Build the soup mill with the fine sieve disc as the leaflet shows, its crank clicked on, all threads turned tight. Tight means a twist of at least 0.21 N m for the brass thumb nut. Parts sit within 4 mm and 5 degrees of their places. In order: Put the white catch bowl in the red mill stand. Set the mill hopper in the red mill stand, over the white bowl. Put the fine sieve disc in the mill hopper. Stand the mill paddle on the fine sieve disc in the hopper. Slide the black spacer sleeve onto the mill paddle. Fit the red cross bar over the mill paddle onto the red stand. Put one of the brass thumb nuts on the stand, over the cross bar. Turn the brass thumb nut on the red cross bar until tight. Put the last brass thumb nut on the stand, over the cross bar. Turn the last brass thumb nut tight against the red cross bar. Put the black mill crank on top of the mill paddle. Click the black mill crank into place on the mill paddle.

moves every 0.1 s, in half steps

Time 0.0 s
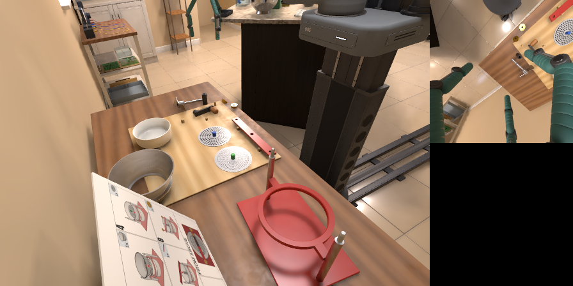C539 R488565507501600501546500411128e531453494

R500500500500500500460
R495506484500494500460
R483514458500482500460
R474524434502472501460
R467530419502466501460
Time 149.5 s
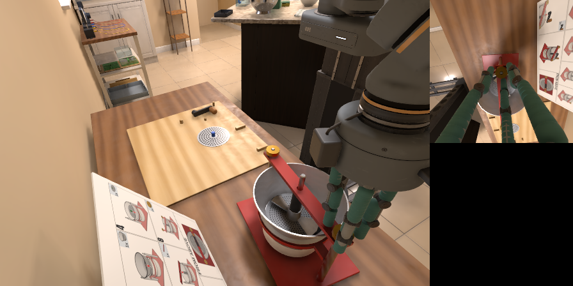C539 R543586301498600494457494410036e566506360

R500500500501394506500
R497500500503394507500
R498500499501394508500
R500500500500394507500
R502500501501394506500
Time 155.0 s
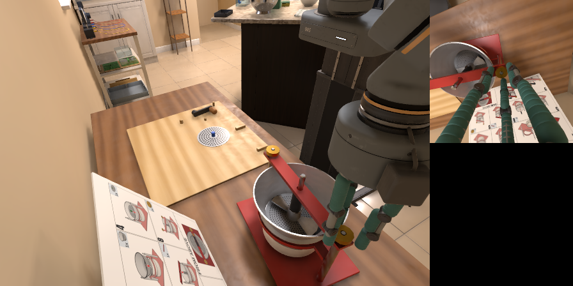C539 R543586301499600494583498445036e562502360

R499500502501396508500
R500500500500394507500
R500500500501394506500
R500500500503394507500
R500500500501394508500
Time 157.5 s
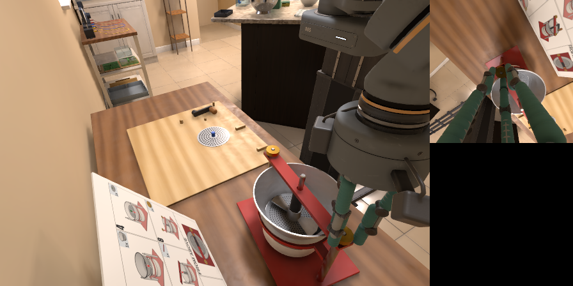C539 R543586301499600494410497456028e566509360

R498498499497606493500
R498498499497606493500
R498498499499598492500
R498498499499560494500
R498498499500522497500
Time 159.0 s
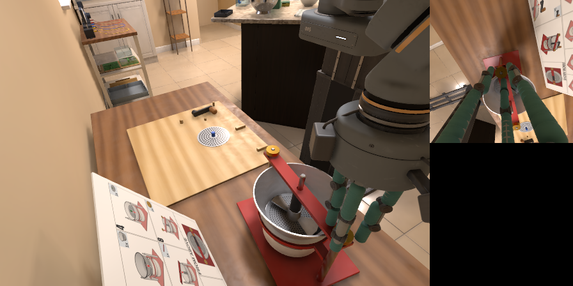C539 R543586301499600493440494420036e566505360

R500500500501394508500
R500500500503394507500
R500500500501394506500
R500500500500394507500
R502500501500394507500
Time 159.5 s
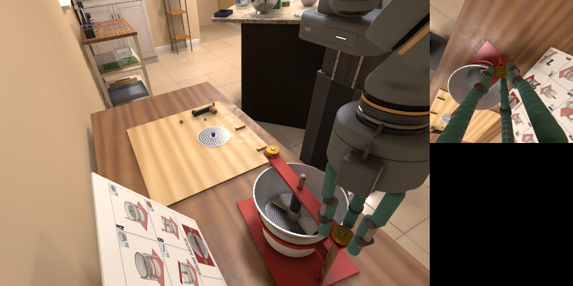C539 R542586301499600494536495407036e563502360

R502500501501394508500
R498500499501394508500
R500500500501394506500
R499500502501394506500
R500500500500394507500
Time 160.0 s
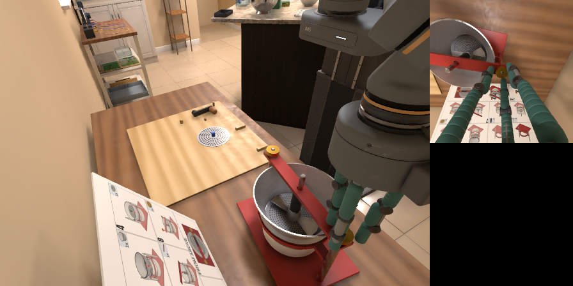C539 R542586301498600494598501481036e561502361

R500500500501394508500
R500500500501394508500
R500500500501394508500
R500500500501410506489
R500500500500484500500
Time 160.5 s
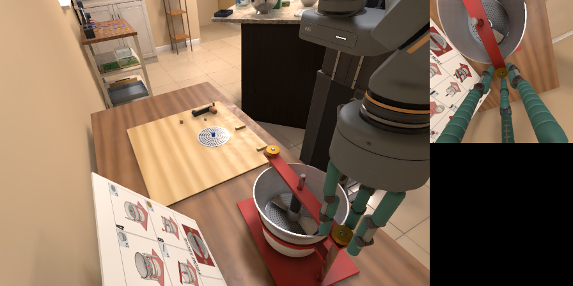C539 R542586301498600493571506571034e560502361

R500500500499564494500
R499500502500600493500
R499500502500608493500
R499500502500608493500
R499500502499606492496
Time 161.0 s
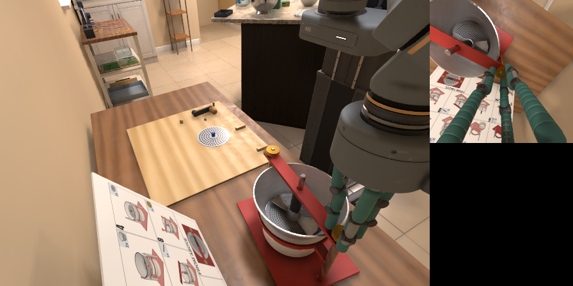C539 R543586300498600494600502495028e561503361

R499500502499606492500
R499500502499606492500e511500495
R499500502500608493500
R499500502500606493490
R499500502499606492500
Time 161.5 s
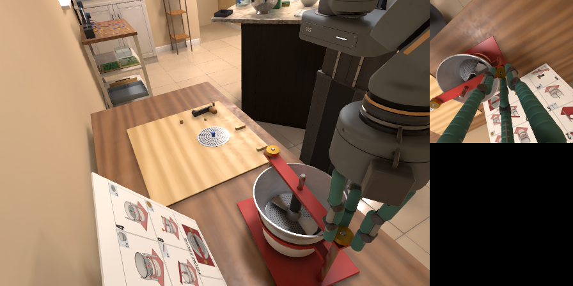C539 R543586300498600494549496413028e563504360

R499500502499606492500
R499500502499606492500
R499500502499606492500
R499500502499606492500
R500500500499606492500
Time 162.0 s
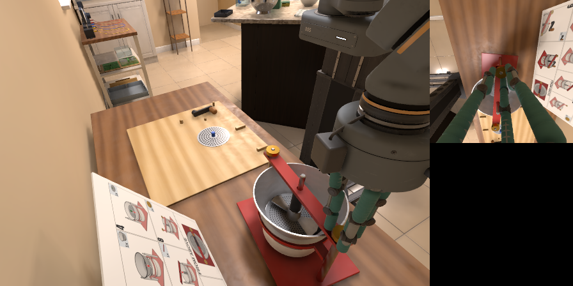C539 R543586301499600493452494412027e565505360

R500500500499608492500e508518499
R500500500499608492500
R500500500499612492500
R500498500497614490500
R498498499497614490500e506524502
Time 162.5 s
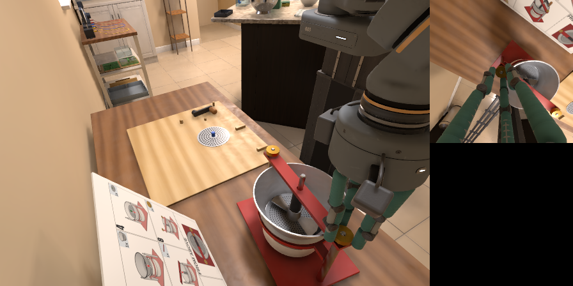C539 R543586301499600493400498492029e567509360

R497498498499606492500
R497500500499572494500
hold
hold
hold
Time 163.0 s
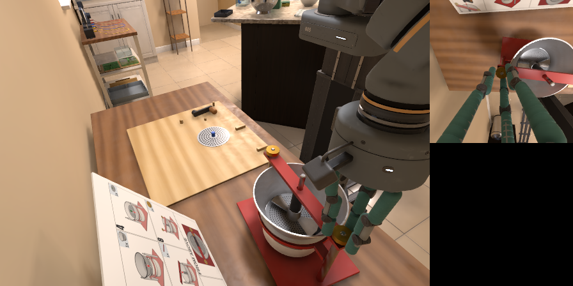C539 R543586300499600493408502538029e567512360

R500500503500508500513
hold
hold
hold
hold
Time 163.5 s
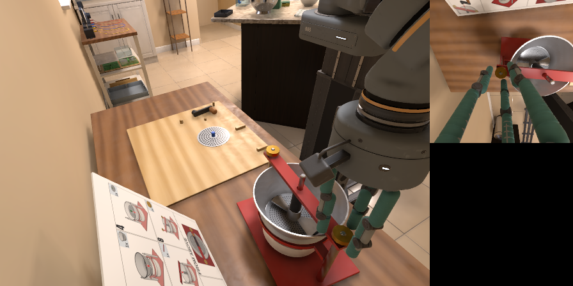C539 R542586301498600493409502541042e568512360

hold
hold
hold
hold
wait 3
R500502500
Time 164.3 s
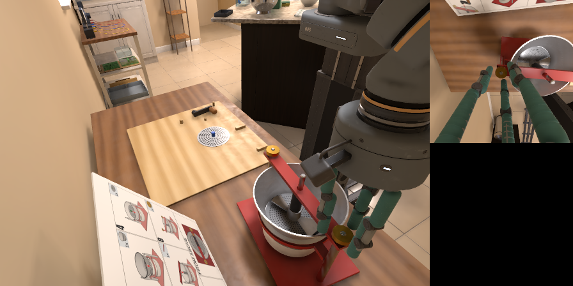C539 R543586301498600493409502541042e568512360

hold
hold
hold
R500472510500488500500
R498446523502472501494
R487444552500458503500
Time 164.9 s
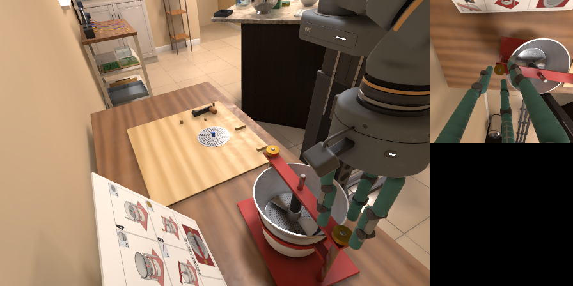C539 R542581303499600493405501532041e569507362

R472456576502446504500
R465470586502436504500
R463486585504430505500
R461496588504430505500
R460500592504434505500e491470550
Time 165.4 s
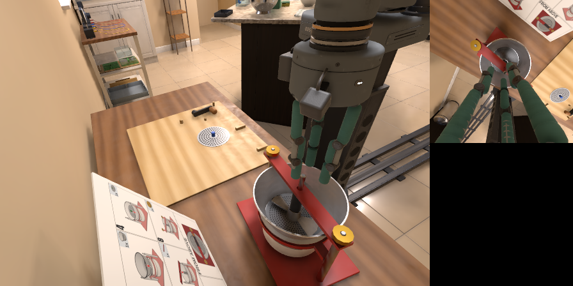C539 R533574325499600493404497473036e570492376

R458504595502438504500e487478552
R457508597503442502500
R457510597505446504500
R457514597505448504500
R459512594502450504500
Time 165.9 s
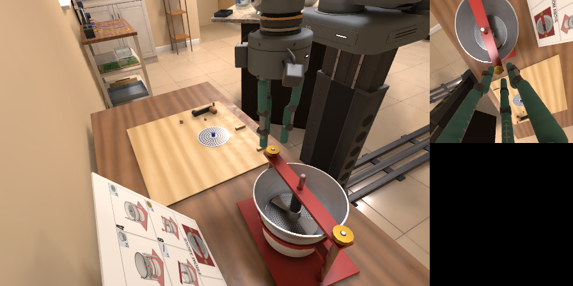C539 R522576352500600495432496426036e566485391

R458514595502450501500
R457516597503446502500
R455518596503444502500e476496547
R456516594502440504500e476498547
R459516594503440502500e469502542
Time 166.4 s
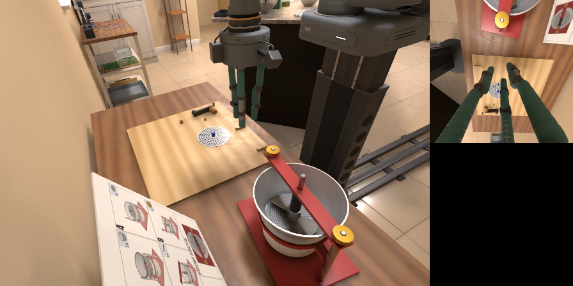C539 R510580378500600496478496402036e560483405

R458516595503440502500
R456518594503440502500
R458518595503444502500
R458518595503448502500
R459520594502450501500
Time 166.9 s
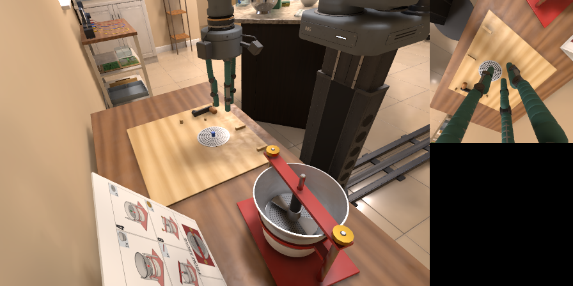C539 R499585405500600498532498405036e550483417

R456522594502448501500e464520546
R457524593502446501500
R459524594503442502500
R459528591502438504500
R460532589502434501500
